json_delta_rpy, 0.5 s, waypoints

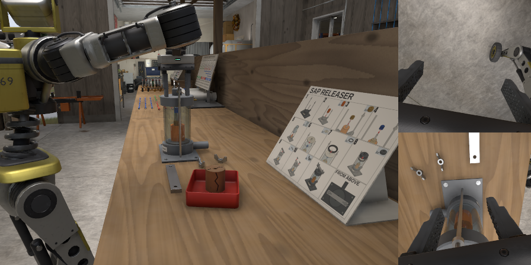R 382 -242 248, 1 0 -100, -91 42 -1, 60. L 160 553 252, 0 0 -100, 0 -100 0, 110. Base. Camera -244 -986 342, 68 70 -23, 71 -70 -1

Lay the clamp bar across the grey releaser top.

{"right": {"position": {"x": -69.5, "y": -50.2, "z": -114.2}, "rotation": {"roll": 0.1, "pitch": 0.3, "yaw": -8.7}}, "left": {"position": {"x": 0.0, "y": -0.1, "z": 0.1}, "rotation": {"roll": 0.1, "pitch": 0.0, "yaw": 0.0}}, "base": {"forward": -0.1, "left": -0.1, "turn_left": 0.0}}
